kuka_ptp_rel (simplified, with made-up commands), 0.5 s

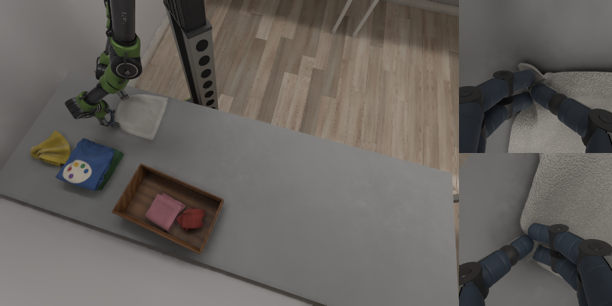R joints -45 -1 69 -26 -92 -43, 321 -35 817, 1 9 -100, -6 99 9, 0, tips 0 -10 145, 12 2 145, -12 2 145. L joints -14 14 49 31 -85 49, 438 77 812, 3 3 -100, -73 -69 -5, 0, tips 0 5 141, 12 -9 145, -12 -9 145. Torso joints 843. Base. Camera 179 865 1835, -18 -29 -94, -86 51 1

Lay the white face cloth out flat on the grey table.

R: PTP_REL {A1 0.11, A2 1.58, A3 -1.95, A4 -1.11, A5 -1.15, A6 -0.20}
L: PTP_REL {A1 0.71, A2 4.19, A3 -8.48, A4 1.10, A5 2.10, A6 -2.75}
